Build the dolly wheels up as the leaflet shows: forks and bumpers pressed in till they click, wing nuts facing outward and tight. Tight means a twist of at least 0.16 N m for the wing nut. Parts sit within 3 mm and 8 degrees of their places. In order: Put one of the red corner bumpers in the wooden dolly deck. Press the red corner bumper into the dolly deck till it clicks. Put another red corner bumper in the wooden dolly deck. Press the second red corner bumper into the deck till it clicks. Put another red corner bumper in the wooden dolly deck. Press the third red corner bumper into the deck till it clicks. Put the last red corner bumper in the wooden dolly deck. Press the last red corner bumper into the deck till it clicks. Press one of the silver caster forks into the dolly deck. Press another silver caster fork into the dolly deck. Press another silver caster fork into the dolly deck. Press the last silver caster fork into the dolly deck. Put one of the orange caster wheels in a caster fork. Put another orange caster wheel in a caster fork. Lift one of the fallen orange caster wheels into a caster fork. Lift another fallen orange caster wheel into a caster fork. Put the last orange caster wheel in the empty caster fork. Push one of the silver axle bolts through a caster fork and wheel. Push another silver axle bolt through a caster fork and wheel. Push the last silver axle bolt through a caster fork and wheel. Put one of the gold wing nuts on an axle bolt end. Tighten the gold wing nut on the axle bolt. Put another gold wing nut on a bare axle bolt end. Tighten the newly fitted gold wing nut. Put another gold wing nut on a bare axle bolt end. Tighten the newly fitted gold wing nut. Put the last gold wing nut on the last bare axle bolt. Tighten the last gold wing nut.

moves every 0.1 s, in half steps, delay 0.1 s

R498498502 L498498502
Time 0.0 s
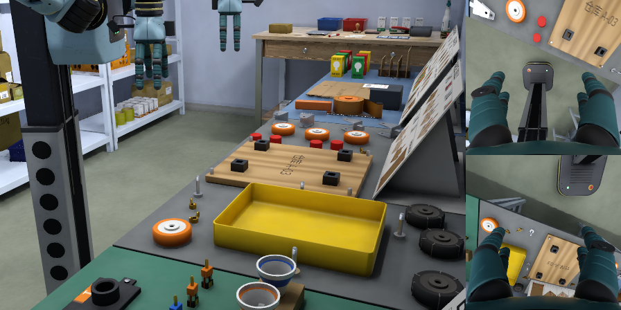C520 R454555528500600500500500600112t519434631i519566631m481566631r481434631e381492507 L497546608500600501501501400112t519566631i519434631m481434631r481566631e469504678

R498492502 L498492502
R498478502e502482498 L498478502e500482498
R498460502e502462498 L497460504e500462498
R497446504e502446498 L497446504e500446500
R497442504e502440498 L497442504e500442500
R497450504e502448498 L497450504e500448498
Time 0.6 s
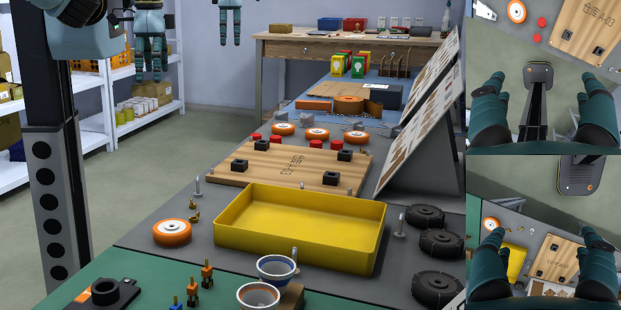C520 R454550528500600501500499600112t519434631i519566631m481566631r481434631e381488507 L497541608500600501501501400112t519566631i519434631m481434631r481566631e469500678

R498466502e502464498 L498466502
hold
hold
hold
hold
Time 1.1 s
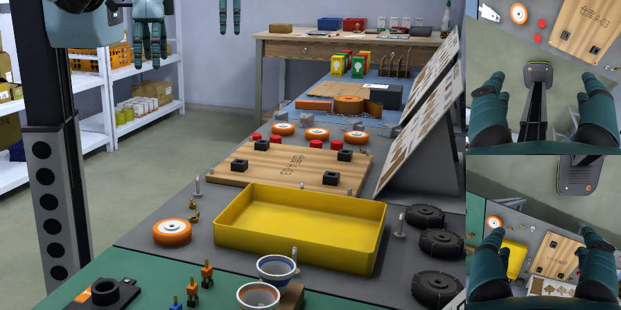C520 R454544528500600501500499600112t519434631i519566631m481566631r481434631e381481507 L497535607500600501501501400112t519566631i519434631m481434631r481566631e469493678

hold
L496498501498500500500
L491502495493498503500
L481508481482494509500
L467514463469490520500
L450514442451482531500
L434504425435472545500
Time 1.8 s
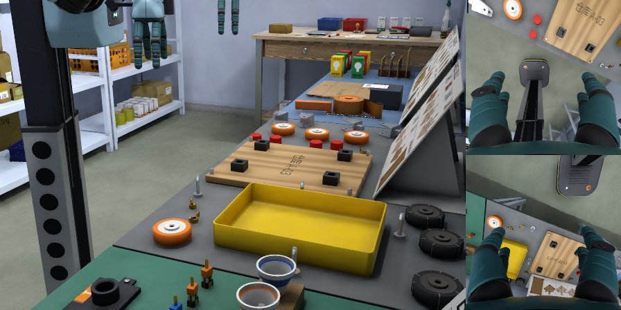C520 R454544528500600501500499600112t519434631i519566631m481566631r481434631e381481507 L495536605496600494503494400112t519566631i519434631m481434631r481566631e470495679

L422484413420462561500
L418454411409450579500e504598555
L427416418402438599500
L448376440397428620500
L483340477396422642500
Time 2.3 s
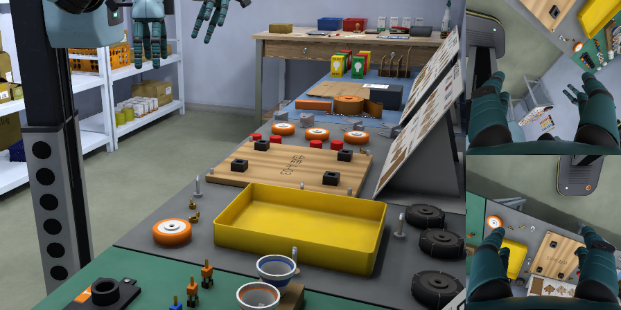C520 R454544528500600501500499600112t519434631i519566631m481566631r481434631e381481507 L480532587469576443538455419112t519566631i519434631m481434631r481566631e471511688

L530320527394418664500
L582320585396420683500
L632348647396424697500
L664396703394430705500
L677462747392436708500
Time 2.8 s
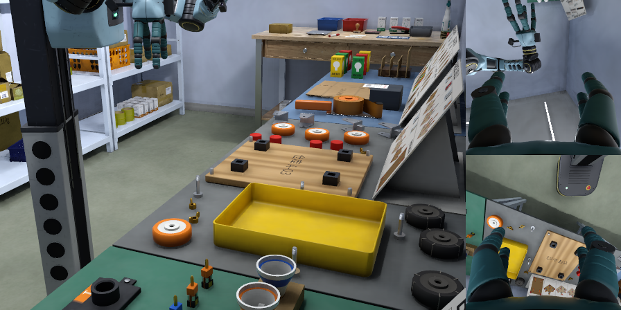C520 R454544528500600501500499600112t519434631i519566631m481566631r481434631e381481507 L489495594490477403598513486112t519566631i519434631m481434631r481566631e457541710

L674538779387440714500
L659620799380446723500e333578590
L629696797369452727500e334548584
L580752775363452724500e345520578
L521780748367442711500e360496570
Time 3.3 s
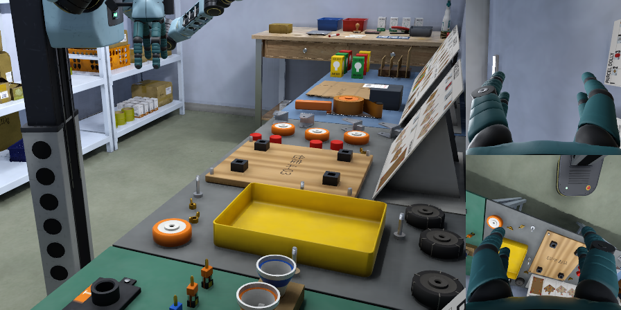C520 R454544528500600501500499600112t519434631i519566631m481566631r481434631e381481507 L521503642571464440521593469112t519566631i519434631m481434631r481566631e433553726

L466780729386430693500e373478562
L420748721416424667500e385466553
L390700708448426642500e400458546
L373650685470438619500e415454538
L365608658485448603500e432452532
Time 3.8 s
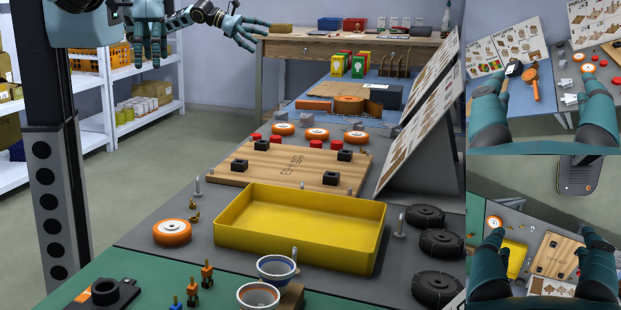C520 R454544529500600501500499600112t519434631i519566631m481566631r481434631e381481507 L516558693584551480466521408112t519566631i519434631m481434631r481566631e404547740

L366574627491460590500e445450528
L372548598492468580500e457448528
L384528574494476568500e468450526
L399514554495482558500e481454521
L415504538497488546500e485460518
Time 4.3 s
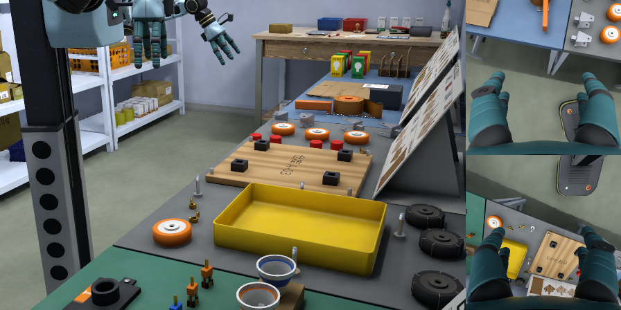C520 R454544529500600501500499600112t519434631i519566631m481566631r481434631e381481507 L494571714551585491482500402112t519566631i519434631m481434631r481566631e395541744

L435498527499492536500e490466515
L455498516498494524500e494474511
L474496508500496514500
L487498504
hold
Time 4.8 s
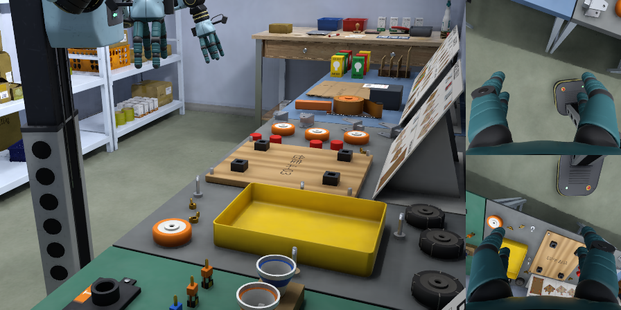C520 R454544529500600500500500600112t519434631i519566631m481566631r481434631e381481507 L481572720532595492489495401112t519566631i519434631m481434631r481566631e392535746

hold
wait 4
L496498499
hold
hold
hold
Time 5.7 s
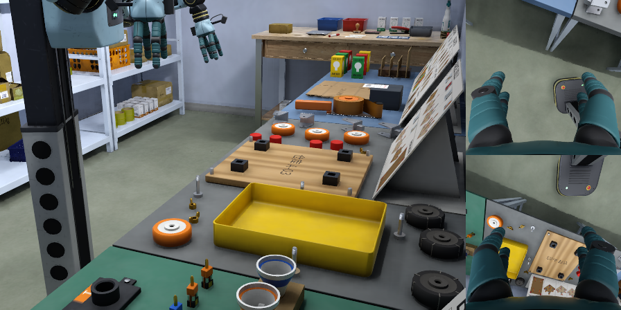C520 R454544529500600500500500600112t519434631i519566631m481566631r481434631e381481507 L480572720530595492489495401112t519566631i519434631m481434631r481566631e392535747

hold
R499500504502498498500
R508504515509496497500
R519510533519490495500
R536514556532484491500e529520482
R552518583546476487500e542528476
R569516607560472481500e555542470
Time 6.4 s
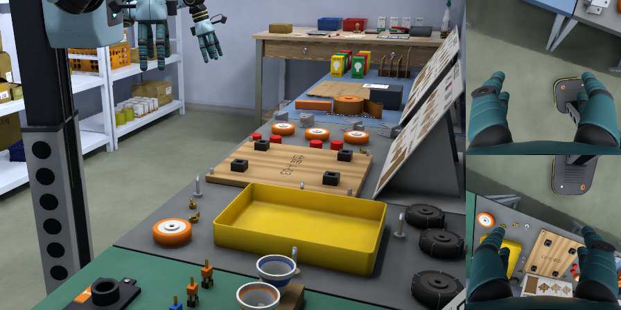C520 R457545533502600508495492600112t519434631i519566631m481566631r481434631e383483505 L480572720530595492489495401112t519566631i519434631m481434631r481566631e392535747

R581510634575470475500e568556468
R592498653588470469500e578570467
R602484667599476462500e589584473
R614470673605484459500e596598478
R626456671610498456500
